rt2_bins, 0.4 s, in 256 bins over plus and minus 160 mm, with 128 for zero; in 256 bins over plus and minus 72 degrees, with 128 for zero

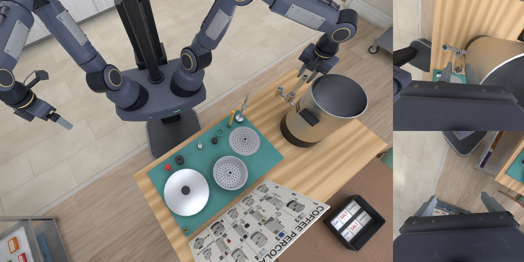R 250 -359 294, 0 0 -100, 64 77 0, 110. L 304 585 249, 0 0 -100, 87 49 0, 31. Base. Camera 680 55 872, -40 8 -91, 27 96 -3

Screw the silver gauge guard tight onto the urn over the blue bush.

0 128 128 128 128 128 128 0 129 128 127 128 128 209 184 128 128 128
